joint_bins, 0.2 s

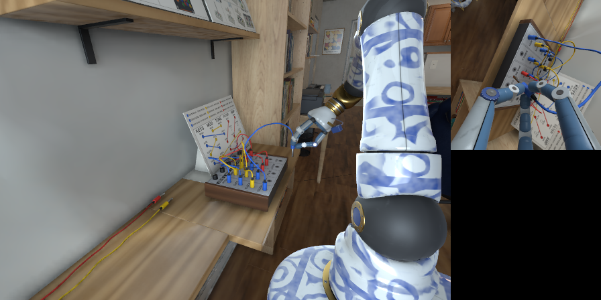R joints 66 25 -13 99 46 81 -108, 316 -355 181, 58 38 -72, 77 5 64, 10, tips 0 -11 145, 13 6 146, -13 6 146. Torso joints 524. Base. Camera 120 356 459, 53 -76 -39, -83 -56 -4

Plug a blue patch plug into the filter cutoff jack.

126 136 136 121 140 109 104 0 128 128 128 128 128 128 128 128 128 128 128 128 128
